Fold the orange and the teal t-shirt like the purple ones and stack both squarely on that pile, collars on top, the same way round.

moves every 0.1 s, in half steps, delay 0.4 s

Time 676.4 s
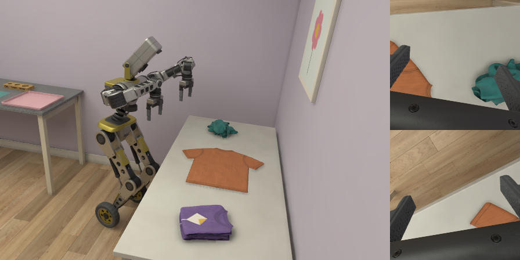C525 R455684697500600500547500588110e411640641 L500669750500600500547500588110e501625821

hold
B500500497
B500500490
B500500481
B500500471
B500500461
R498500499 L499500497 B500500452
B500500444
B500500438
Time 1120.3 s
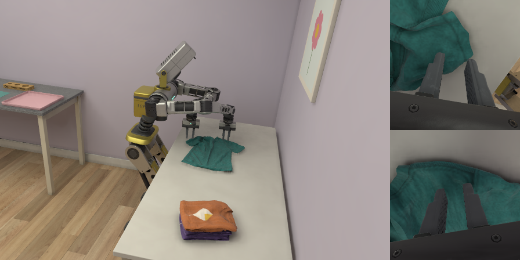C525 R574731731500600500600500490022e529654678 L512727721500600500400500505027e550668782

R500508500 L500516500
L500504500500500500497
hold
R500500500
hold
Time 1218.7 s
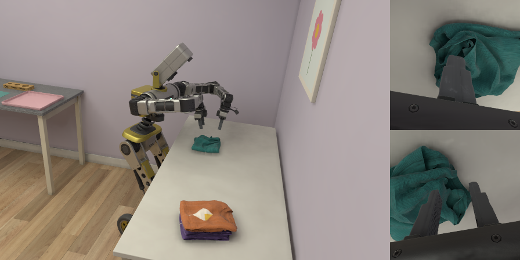C525 R532711735522596516530478593037e503646659 L561713732484597484482481403000e552665812

R481500441501524505500 L489508452499500497500
R479500440503526506500 L490512450
R479500440503526506500 L489514452
R480500442502526508500 L487516458499500497500
R480500447500526507500 L491516467
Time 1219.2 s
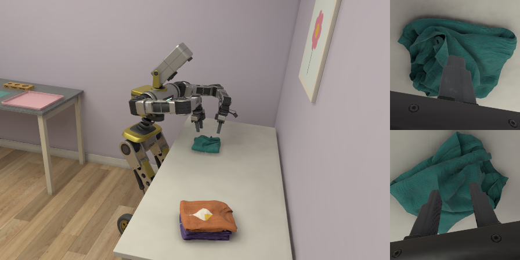C525 R527710719520597513547479586037e498644645 L558715719486598485481483403000e557667800

R482500451501528505500 L494516478499498497500
R484502456504530505500 L495518488498498499500
R485502459506532506500 L497520494497500501500
R485502461505534503500 L498524496
R486504464505534503500 L498524496497500501500
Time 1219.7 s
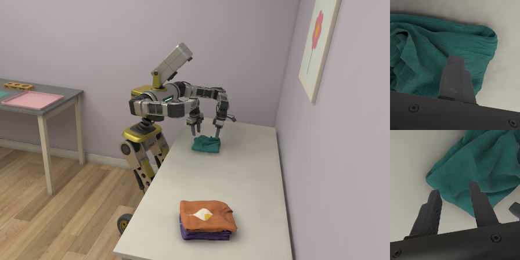C525 R521710703517598511568481571037e489644632 L555719708489598485481483403000e560669789

R487504470504534505500 L498522496496500500500
R490504473504534505500 L498518499
R492504477505534503500 L501514503497500501500
R493504480507534504500e480498486 L501510505497500501500
R493504484506534506500 L503508511497500501500
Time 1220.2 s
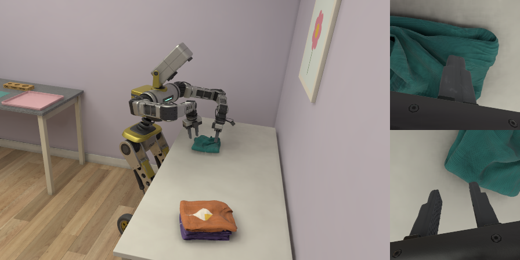C525 R517711692516598511587480545037e481645622 L554725706489598483481481404000e560672788

R492502486505536503500 L503504518
R494502487505536503500 L503504523497500501500
R495502488505534503500 L504504525
R496504491504534505500 L504504525497500501500e492492526
R497504494504534505500 L505502524
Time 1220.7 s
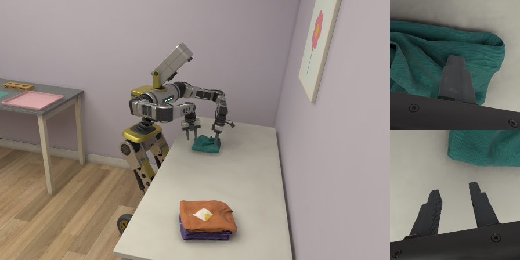C525 R515712687516598511598483514037e475645618 L554728708488597480481478404000e559674791

R499502497507534504500 L505502524498500499500
R500502500507532504500 L504504521
R501502503505530503500 L504504521
R501502503505530503500 L504502521
R501502503505530503500 L504502521
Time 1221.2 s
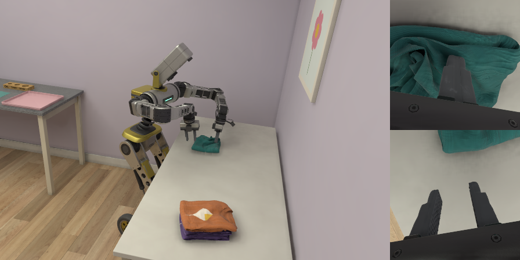C525 R514713684516598511597486480037e473646616 L556729715488597478482476405000e557673798

R501504503507530504500 L502502520
R502504504507530504500e502500501 L502502520
R503502502505530503500 L504502521
R502502504505530503500 L504502521
R501504505505532503500 L504502521
